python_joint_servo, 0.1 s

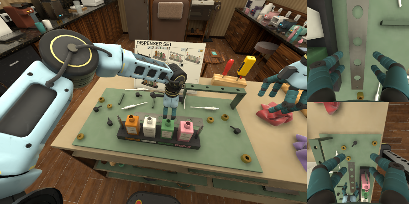R joints 142 65 -128 101 -69 97 30, 442 -348 257, 0 0 -100, -100 -1 0, 55, tips 19 -36 131, 19 35 131, -19 35 131, -19 -35 131. L joints 111 -1 -128 75 -56 63 60, 494 -21 71, 0 0 -100, 100 1 0, 67, tips 19 42 131, 19 -41 131, -19 -41 131, -19 41 131. Torso joints 697. Base. Camera 132 8 545, 66 9 -74, 13 -99 0
right.servo_j([2.484, 1.143, -2.229, 1.769, -1.198, 1.694, 0.520])
right.gripper.move(0.055)
right.move_thumb(0.019, -0.036, 0.131)
right.move_index(0.019, 0.035, 0.131)
right.move_middle(-0.019, 0.035, 0.131)
right.move_ring(-0.019, -0.035, 0.131)
left.servo_j([1.941, -0.020, -2.229, 1.301, -0.975, 1.093, 1.055])
left.gripper.move(0.067)
left.move_thumb(0.019, 0.042, 0.131)
left.move_index(0.019, -0.041, 0.131)
left.move_middle(-0.019, -0.041, 0.131)
left.move_ring(-0.019, 0.041, 0.131)
torso.move(0.697)
base.move(0.000, 0.000, 0.000)

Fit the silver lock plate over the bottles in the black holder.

right.gripper.move(0.056)
right.move_ring(-0.019, -0.036, 0.131)
left.servo_j([1.931, -0.023, -2.236, 1.301, -0.982, 1.081, 1.057])
left.move_thumb(0.019, 0.041, 0.131)
left.move_middle(-0.019, -0.042, 0.131)
left.move_ring(-0.019, 0.042, 0.131)
